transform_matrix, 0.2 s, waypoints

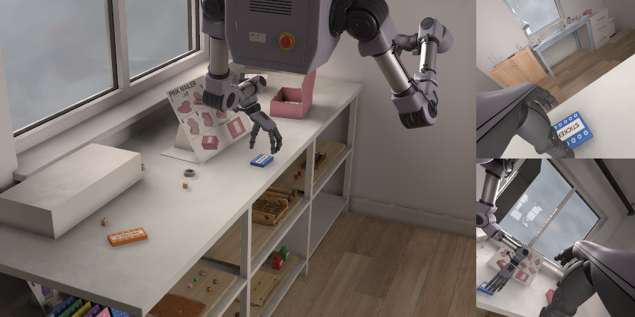R 478 -141 1216, 10 56 -82, 14 81 57, 96, tips 15 -12 123, 26 106 124, 5 107 126, -16 107 121, -40 102 103. L 384 247 841, -13 0 -99, -1 100 0, 80, tips 15 -1 126, 25 -95 126, 5 -98 125, -15 -99 122, -38 -96 106. Base. Camera -1630 -755 1793, 80 44 -41, 49 -87 1
right matrix: -0.985 0.141 0.101 0.478 0.174 0.807 0.565 -0.141 -0.001 0.574 -0.819 1.216; gripper: 0.096; thumb: 0.015 -0.012 0.123; index: 0.026 0.106 0.124; middle: 0.005 0.107 0.126; ring: -0.016 0.107 0.121; little: -0.040 0.102 0.103
left matrix: -0.992 -0.006 -0.128 0.384 -0.006 1.000 0.000 0.247 0.128 0.000 -0.992 0.841; gripper: 0.080; thumb: 0.015 -0.001 0.126; index: 0.025 -0.095 0.126; middle: 0.005 -0.098 0.125; ring: -0.015 -0.099 0.122; little: -0.038 -0.096 0.106
base: 0.000 0.000 0.000

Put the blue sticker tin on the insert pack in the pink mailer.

right matrix: -0.985 0.141 0.101 0.478 0.174 0.807 0.565 -0.141 -0.002 0.574 -0.819 1.216; index: 0.025 0.106 0.125; ring: -0.016 0.106 0.121; little: -0.040 0.102 0.104
left matrix: -0.992 -0.005 -0.125 0.383 -0.006 1.000 0.001 0.246 0.125 0.001 -0.992 0.840; gripper: 0.067; thumb: 0.015 -0.007 0.126; index: 0.025 -0.093 0.127; middle: 0.005 -0.095 0.125; ring: -0.015 -0.098 0.122
